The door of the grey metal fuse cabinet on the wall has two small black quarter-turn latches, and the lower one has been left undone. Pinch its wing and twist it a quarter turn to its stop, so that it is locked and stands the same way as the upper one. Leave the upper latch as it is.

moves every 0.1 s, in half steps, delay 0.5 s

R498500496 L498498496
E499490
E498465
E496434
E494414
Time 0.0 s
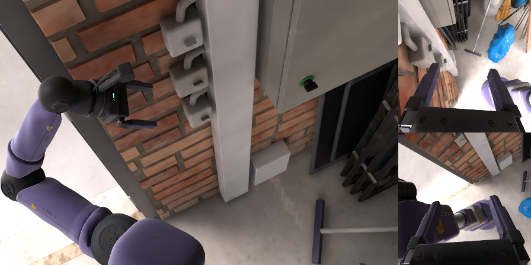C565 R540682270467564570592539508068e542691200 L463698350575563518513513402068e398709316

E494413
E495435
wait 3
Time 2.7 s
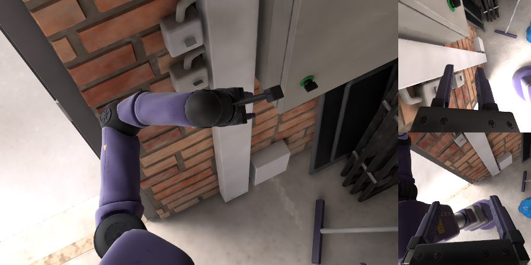C565 R540682270467564569592539508068e542691200 L513709355543578546509547412030e448704345

L528490496527482515500e553450468
L526490497527482515500e553456464
L527490499526482513500e554462458
L528490501526482513500e557472454
L527490503527482515500e561486452
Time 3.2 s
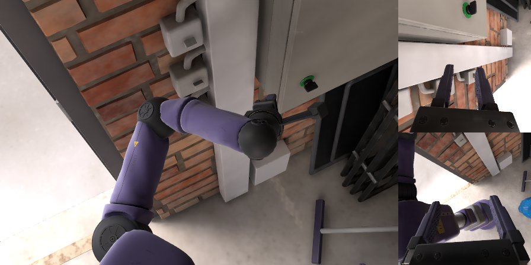C565 R540682270467564569592539508068e542691200 L524708353521568570516569429030e467696342

L526492506528484514500e558494452
L527494512529486516500e557504450
L530494517529488516500e556514448
L533496527529494516500
L536498540530500513500
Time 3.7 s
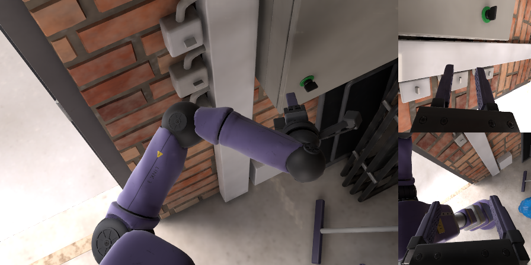C565 R540682270467564569592539508068e542691200 L532706353497549587516586452030e481685332

L533504550528508509500
L530508554523514508500
L522510547516514505500
L512508534513512502500
L504504519
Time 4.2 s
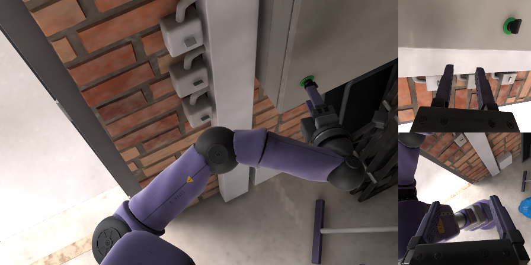C565 R540682270467564570592539508068e542691200 L542704358480521596506598480030e495687319

L497504506500504500500
L493502499
hold
hold
hold
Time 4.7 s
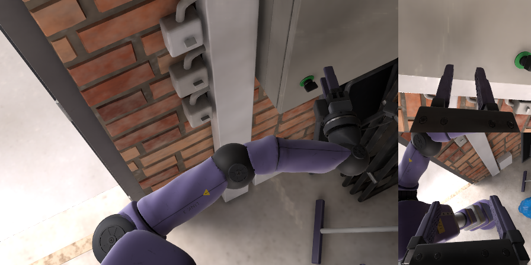C565 R540682270467564570592539508068e542691199 L550705371487500599500600500030e500696316

hold
R497502499 L493502499
R497514499e506520510 L493514499e507526496
R497528499e508540514 L495528498e506540499
R498540501e510550513 L495542498e506548499
R498550501e508556507 L495550498e507552501
R496546500e508552507 L493544499e507548501
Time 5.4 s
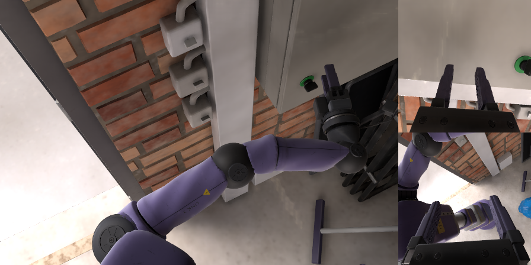C565 R540682270467564570592539508068e542691199 L551706372489500599500600500030e500696317

R495536498e507542508 L493534499e506540499
R495532498e505536509 L492530498e506538499
R497536499e505542509 L492536498e506544499
R497542499e508548510 L495542498e507548501
R496536500e508542510 L495536498e504542500
